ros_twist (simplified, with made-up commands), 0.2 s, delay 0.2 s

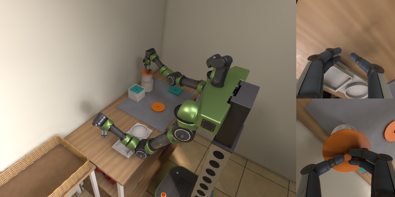R 796 -466 1027, -2 2 -100, -82 57 3, 8, tips 0 -11 128, 12 16 130, -12 13 130. L 643 284 886, 0 0 -100, 58 -82 0, 21, tips 0 20 145, 12 -18 146, -12 -18 146. Base. Camera -120 918 2009, 42 -66 -63, -82 -57 5

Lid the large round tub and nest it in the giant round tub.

right_twist: {linear: {x: 0.000, y: 0.002, z: -0.161}, angular: {x: 0.00, y: 0.00, z: 0.00}}
right_gripper: {position: 0.000}
right_thumb: {thumb_x: 0.000, thumb_y: 0.000, thumb_z: 0.000}
right_index: {index_x: 0.000, index_y: 0.000, index_z: 0.000}
right_middle: {middle_x: 0.000, middle_y: 0.000, middle_z: 0.000}
left_twist: {linear: {x: 0.000, y: 0.000, z: 0.000}, angular: {x: 0.00, y: 0.00, z: 0.00}}
left_gripper: {position: 0.021}
left_thumb: {thumb_x: 0.000, thumb_y: 0.000, thumb_z: 0.000}
left_index: {index_x: 0.000, index_y: 0.000, index_z: 0.000}
left_middle: {middle_x: 0.000, middle_y: 0.000, middle_z: 0.000}
cmd_vel: {linear: {x: 0.000, y: 0.000}, angular: {z: 0.00}}
